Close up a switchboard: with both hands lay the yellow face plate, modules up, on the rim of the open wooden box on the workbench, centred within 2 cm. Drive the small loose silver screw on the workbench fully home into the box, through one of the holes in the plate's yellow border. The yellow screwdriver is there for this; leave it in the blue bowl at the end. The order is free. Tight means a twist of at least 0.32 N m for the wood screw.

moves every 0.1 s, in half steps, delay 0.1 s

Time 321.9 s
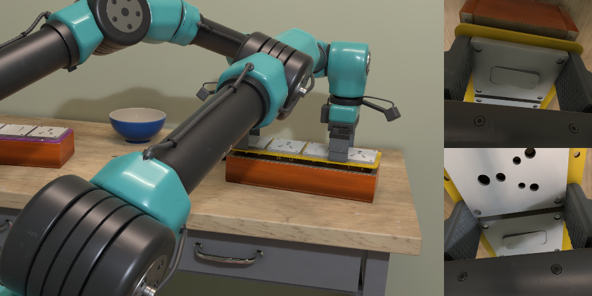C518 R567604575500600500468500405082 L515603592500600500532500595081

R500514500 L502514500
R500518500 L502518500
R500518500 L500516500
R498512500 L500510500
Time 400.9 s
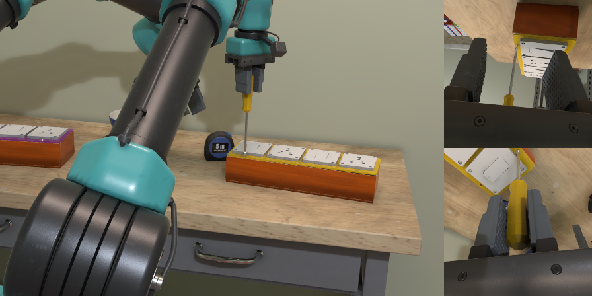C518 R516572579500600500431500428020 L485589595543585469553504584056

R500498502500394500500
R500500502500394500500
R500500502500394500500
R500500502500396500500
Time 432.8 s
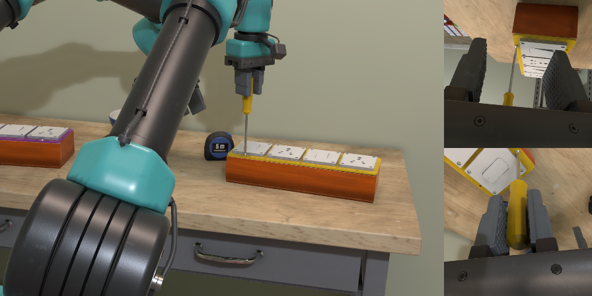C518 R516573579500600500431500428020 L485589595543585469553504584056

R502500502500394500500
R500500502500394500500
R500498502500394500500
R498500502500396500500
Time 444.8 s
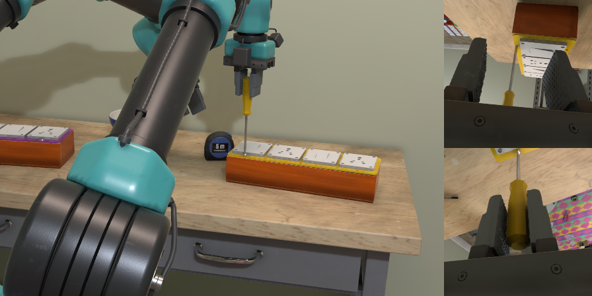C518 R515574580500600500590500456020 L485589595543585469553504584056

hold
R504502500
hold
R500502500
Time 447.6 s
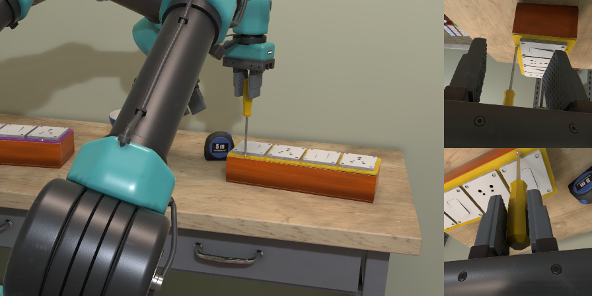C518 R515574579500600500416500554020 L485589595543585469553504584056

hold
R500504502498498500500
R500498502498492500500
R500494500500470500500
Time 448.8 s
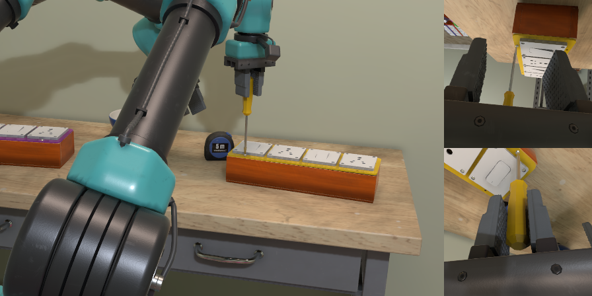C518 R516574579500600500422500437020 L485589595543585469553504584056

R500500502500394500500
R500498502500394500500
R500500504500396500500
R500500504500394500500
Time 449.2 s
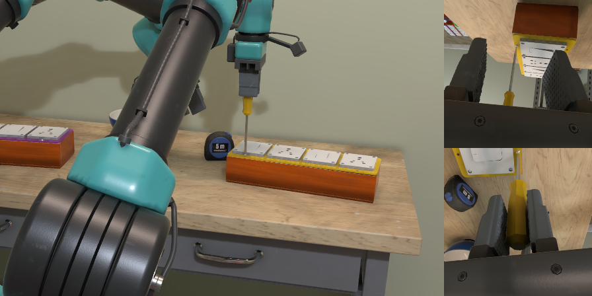C518 R516574579500600500491500400020 L485589595543585469553504584056

R500500502500396500500
R498500500500394500500
R498500502500394500500
R498500502500414500500
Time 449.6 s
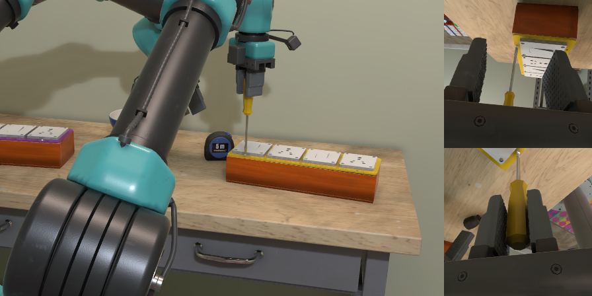C518 R516574580500600500566500425020 L485589595543585469553504584056

R498504500500456500500
R500506498
hold
R504502500
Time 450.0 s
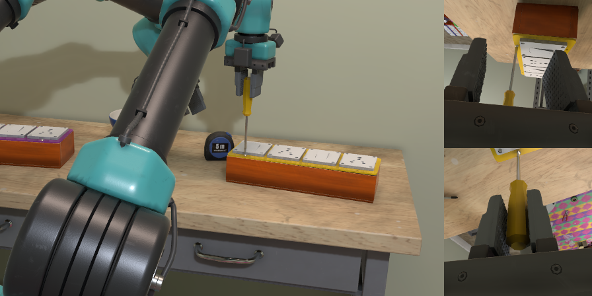C518 R516574580500600500590500456020 L485589595543585469553504584056

R504502500
hold
hold
R500502500500502498500
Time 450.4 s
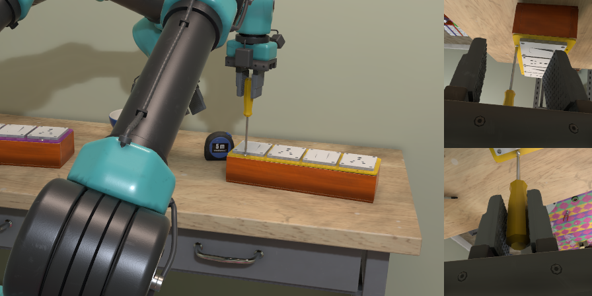C518 R516574580499600500590501456020 L485589595543585469553504584056

R498506500500506498500
R498506502498508498500
hold
hold
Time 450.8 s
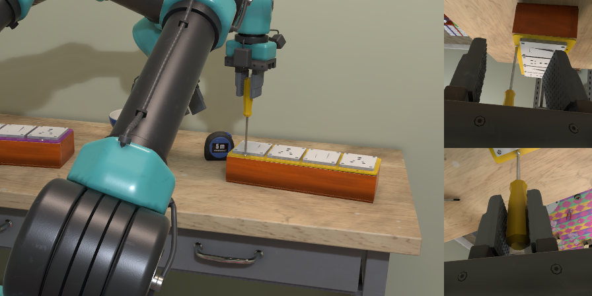C518 R516574580500600500588500452020 L485589595543585469553504584056

hold
R502508500500544500500
R502508498500590500500
R500508498500606498500
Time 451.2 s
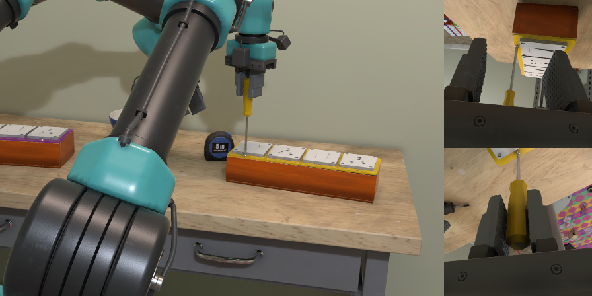C518 R516574580499600500575500434020 L485589595543585469553504584056

R500508498500608498500
R502508498500608500500
R500508498500606500500
R500506496500606500500
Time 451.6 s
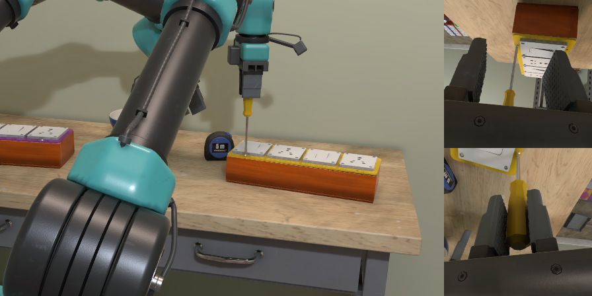C518 R516574579500600500506500400020 L485589595543585469553504584056

R500506498500604500500
R498506498500602500500
R496506498500604498500
R498506498500606500500
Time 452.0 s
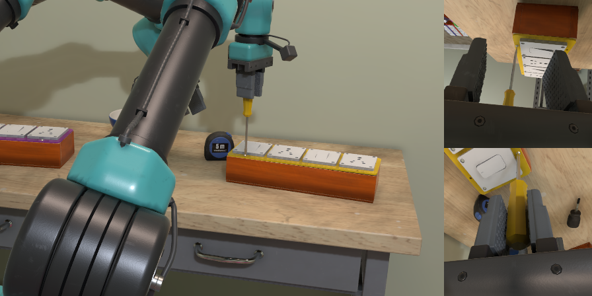C518 R516574579500600500435500424020 L485589595543585469553504584056

R500506500500606502500
R498506500500604500500
R498506500500604500500
R498506500500604500500
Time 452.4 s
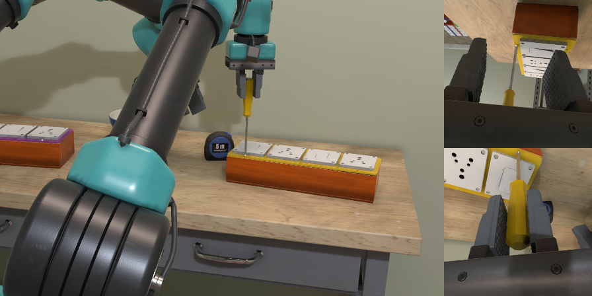C518 R515574579500600500400500491020 L485589595543585469553504584056

R498506502500604500500
R498506502500586500500
R500506498502544500500
R500506498
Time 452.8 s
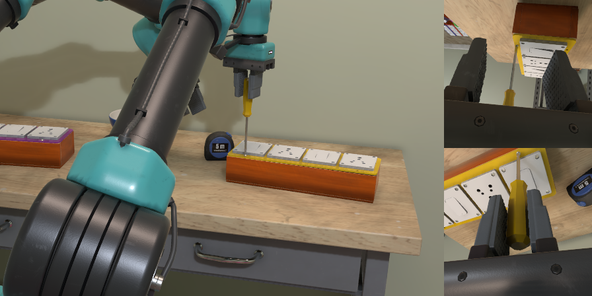C518 R515575579500600500415500553020 L485589595543585469553504584056

hold
hold
R500500500500496500500
R500494500500482500500
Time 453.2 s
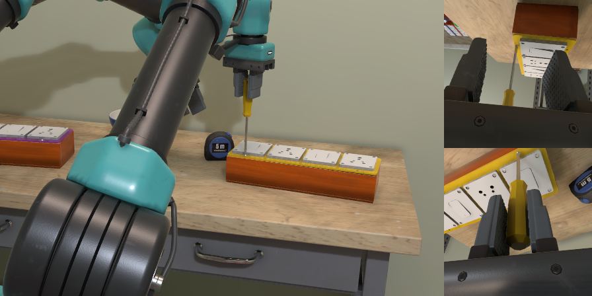C518 R515575579500600500416500554020 L485589595543585469553504584056

R500494500500448500500
R500496502498414500500
R502500502498398500500
R504500500500394500500
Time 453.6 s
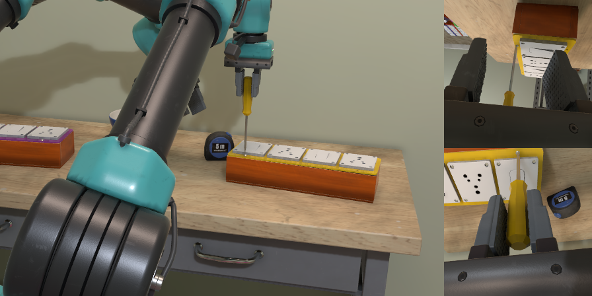C518 R515574579500600500400500509020 L485589595543585469553504584056

R504498500500396500500
R502500500500396500500
R502500502500396500500
R502498502500396500500
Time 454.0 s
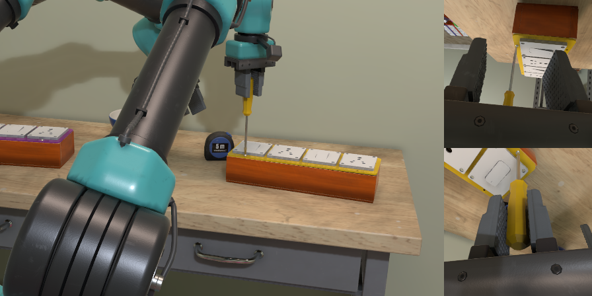C518 R516574579500600500424500435020 L485589595543585469553504584056

R500500502500396500500
R500500502500394500500
R500500502500394500500
R500500502500394500500
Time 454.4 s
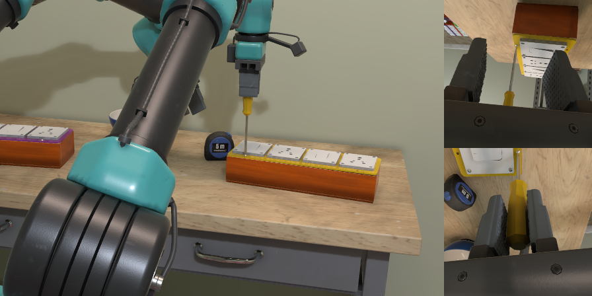C518 R516574579500600500494500400020 L485589595543585469553504584056

R500500504500394500500
R498500504500394500500
R498500502500396500500
R498500500500404500500
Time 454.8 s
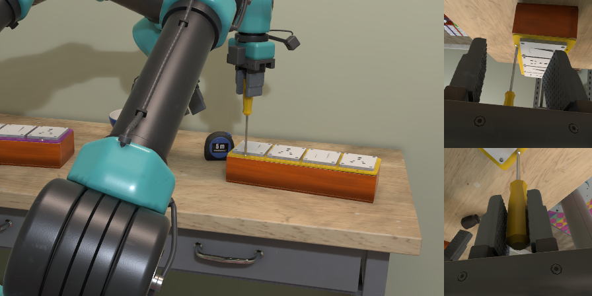C518 R516574580500600500568500426020 L485589595543585469553504584056

R498502500500440500500
R500504500500478500500
R502504500500496500500
R502502498
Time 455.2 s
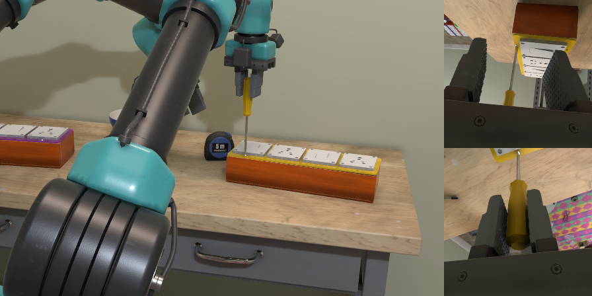C518 R516574580500600500590500456020 L485589595543585469553504584056

R504502498
hold
hold
R500502500
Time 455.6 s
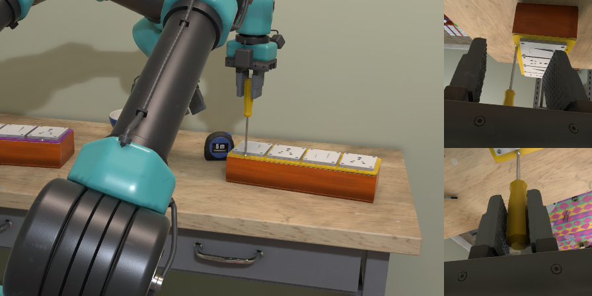C518 R516575580499600501590501456020 L485589595543585469553504584056

R500504502498504498500
R498506502498508498500
R498508500500506498500
hold
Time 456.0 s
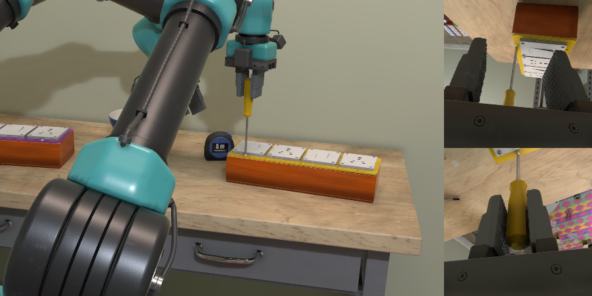C518 R516575580499600500588500453020 L485589595543585469553504584056

hold
hold
R502508500500546500500
R502508500500590500500
R500508498500602498500
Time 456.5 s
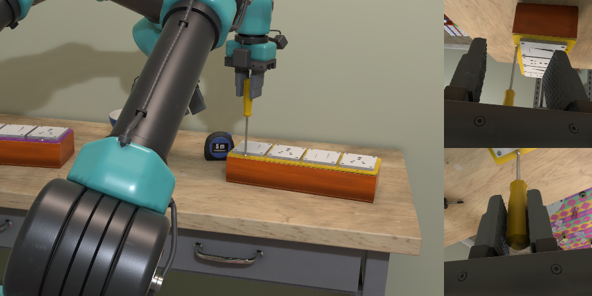C518 R516575580500600500581501441020 L485589595543585469553504584056

R500508498500604498500
R502508498500606500500
R502508498500604500500
R502506496500604500500
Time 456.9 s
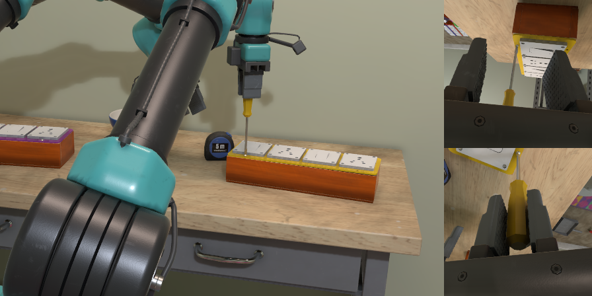C518 R516575579500600500517500401020 L485589595543585469553504584056

R500506496500604500500
R500506500498604500500
R498506500498604498500
R498506498500604498500
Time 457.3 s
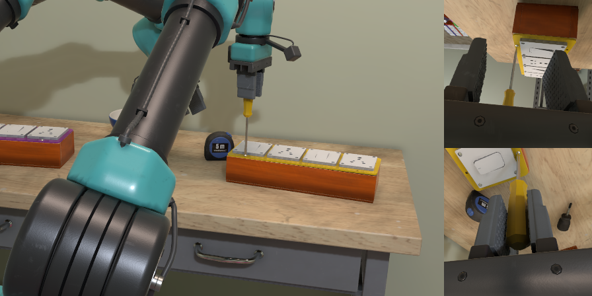C518 R516575579499600500444500417020 L485589595543585469553504584056

R496506498500604498500
R498506498500604500500
R498506498500604500500
R498506500500604500500
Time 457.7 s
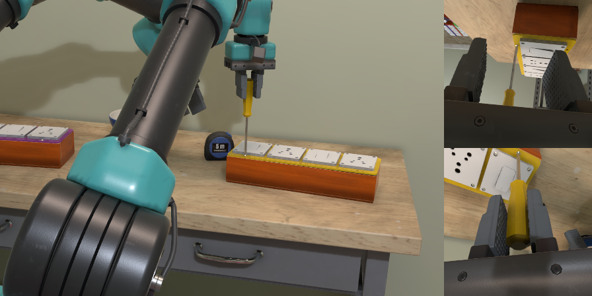C518 R516575579500600500402500480020 L485589595543585469553504584056

R498506500500604500500
R498506500500588500500
R500506500500550500500
hold
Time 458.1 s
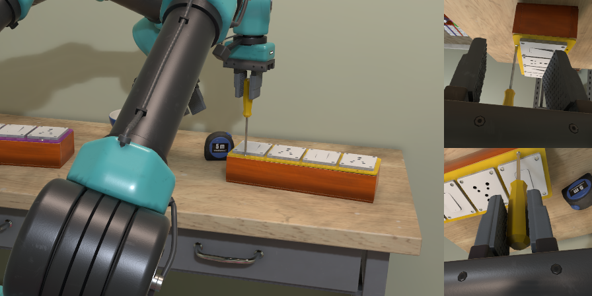C518 R515575579500600500413500549020 L485589595543585469553504584056

R500506500
hold
R500504500500500500500
R500498500500494500500
R500494500500474500500
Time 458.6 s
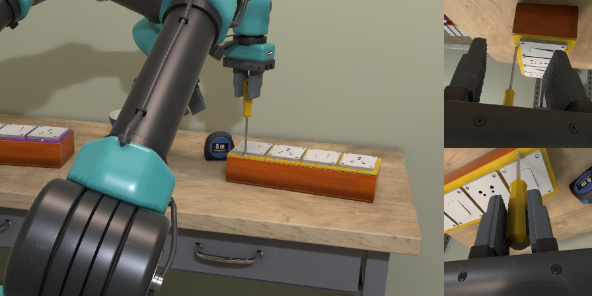C518 R515575579500600500416500554020 L485589595543585469553504584056

R500494500500436500500
R502498500500406500500
R502500502498396500500
R502500502498394500500
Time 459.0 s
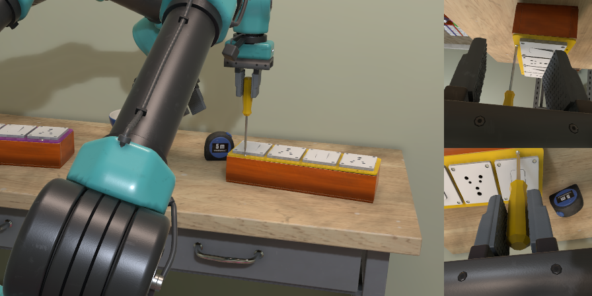C518 R515574579500600500401500514020 L485589595543585469553504584056

R502500500500396500500
R502498502500394500500
R502498502500394500500
R500500502500396500500
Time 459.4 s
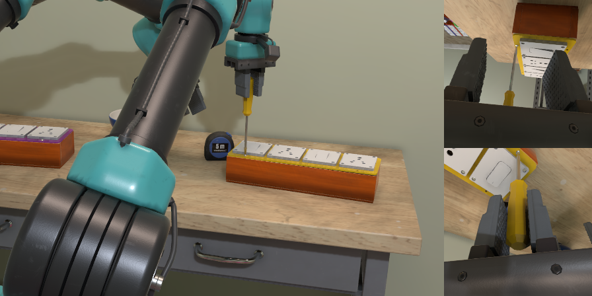C518 R516574579500600500421500438020 L485589595543585469553504584056

R500500502500394500500
R500500502500396500500
R500500502500396500500
R500500502500394500500
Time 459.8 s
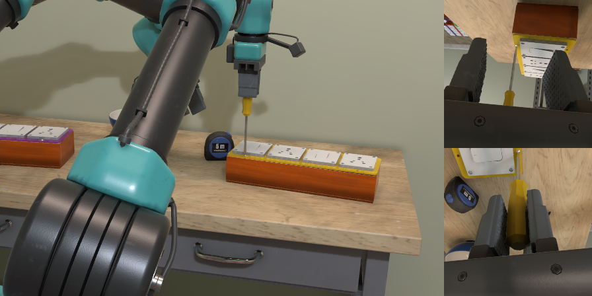C518 R516574579500600500489500401020 L485589595543585469553504584056

R500500502500394500500
R498498502500394500500
R498500500500396500500
R498502500500412500500
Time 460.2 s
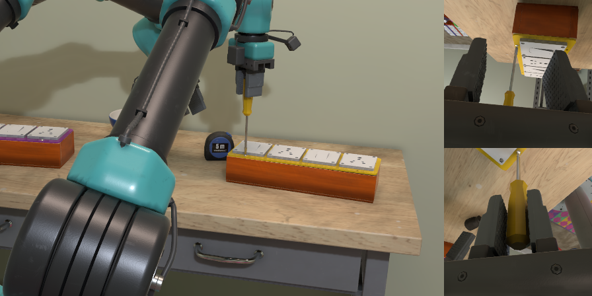C518 R516574580500600500564500423020 L485589595543585469553504584056

R500504500500452500500
R500504500500486500500
R502502500
R502502500
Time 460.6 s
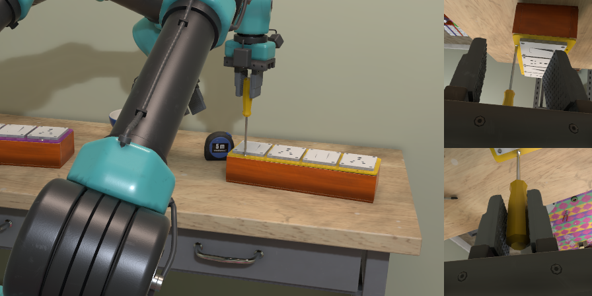C518 R516574580500600500590500456020 L485589595543585469553504584056

R504502500
hold
hold
R500502500500502498500
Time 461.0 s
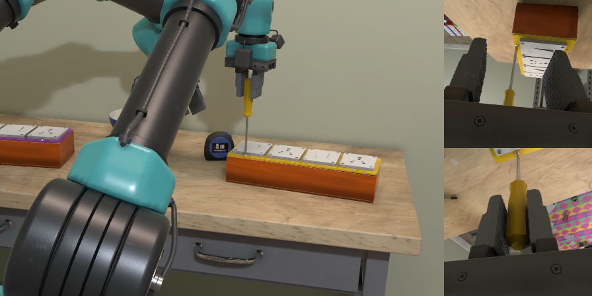C518 R516575580499600500590501456020 L485589595543585469553504584056

R498506502498506498500
R498506502498508498500
hold
R500508500
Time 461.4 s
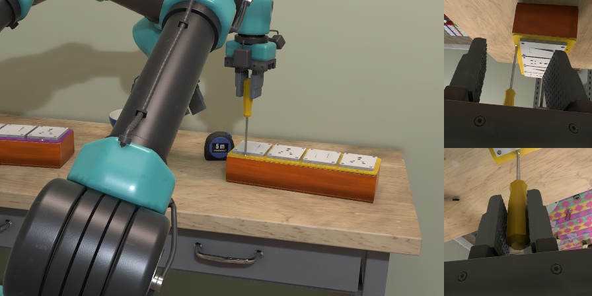C518 R516575580500600500588500453020 L485589595543585469553504584056

hold
hold
R500508500500530500500
R502508496502560500500
R502508498500570500500
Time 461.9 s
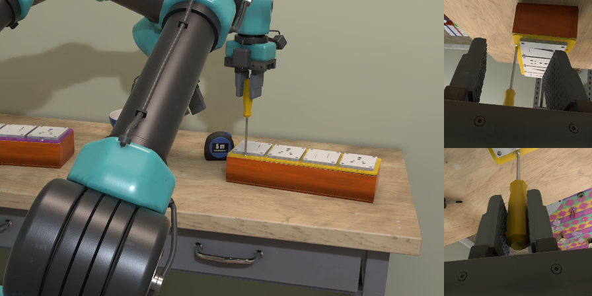C518 R516575580500600500583500444020 L485589595543585469553504584056

R502508498500568500500
R498508498500552498500
R500508498500536500500
R500508502498528500500
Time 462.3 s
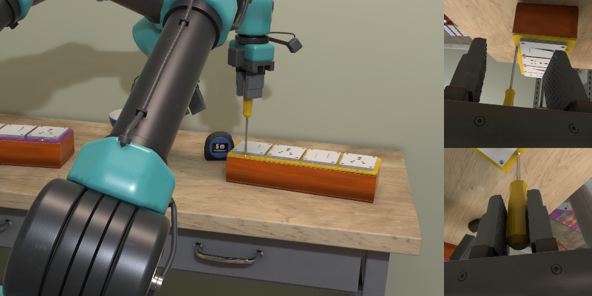C518 R516575580500600501550501413020 L485589595543585469553504584056

R500508502498526500500
R500508498500526500500
R500508500500526500500
R500508498500526500500
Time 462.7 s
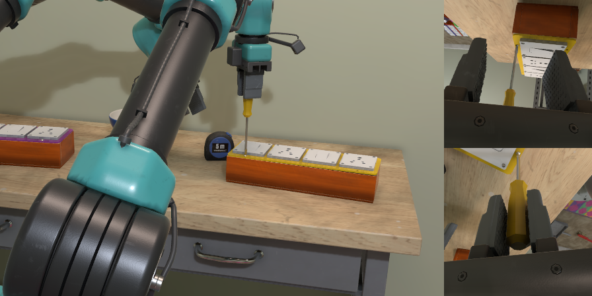C518 R516575580500600500533500406020 L485589595543585469553504584056

R500508498500526500500
R500508498500526500500
R500508502498526500500
R500508502498524500500
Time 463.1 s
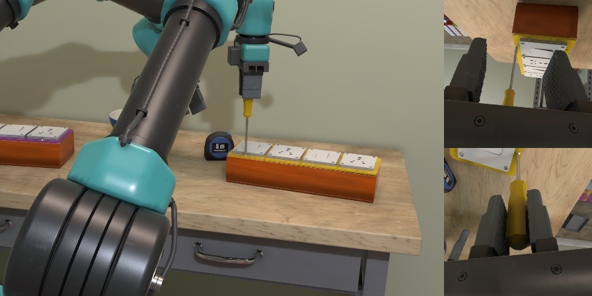C518 R516575579500600501515501401020 L485589595543585469553504584056

R500508498500528500500
R498508498500546498500
R500508498500564500500
R500506498500572500500
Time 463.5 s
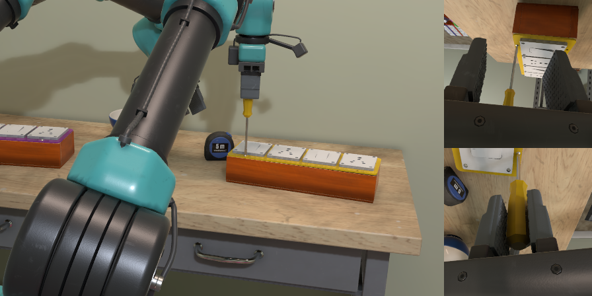C518 R516575579500600500491500400020 L485589595543585469553504584056

R500506498500570500500
R496506498500554498500
R500506500500534500500
R500506500500528500500
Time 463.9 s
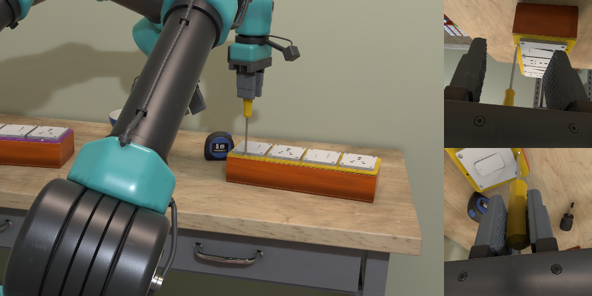C518 R516575579500600500447500415020 L485589595543585469553504584056

R500506500500526500500
R500506500500526500500
R500506500500530500500
R500506500500546500500
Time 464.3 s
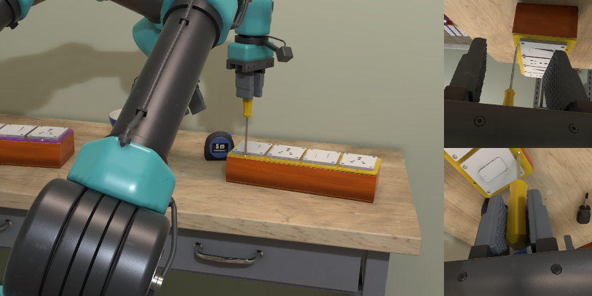C518 R516575579500600500432500426020 L485589595543585469553504584056

R498506500500562500500
R498506500500572500500
R496506500500570498500
R500506500500552500500
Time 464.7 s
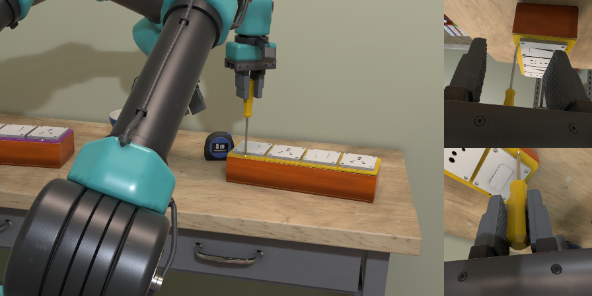C518 R516575579500600500408500460020 L485589595543585469553504584056

R500506500500534500500
R500506500500528500500
R500506500500526500500
R500506498502526500500
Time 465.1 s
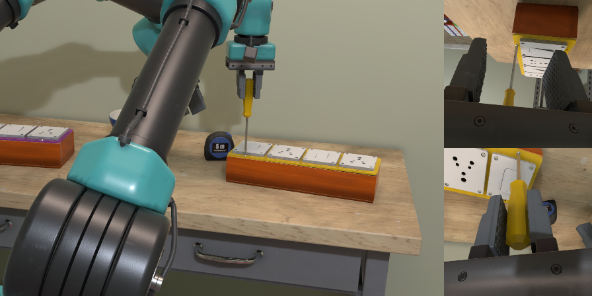C518 R516575579500600500401500489020 L485589595543585469553504584056

R500506500500530500500
R500506500500546500500
R498506500500562500500
R496506500500572498500
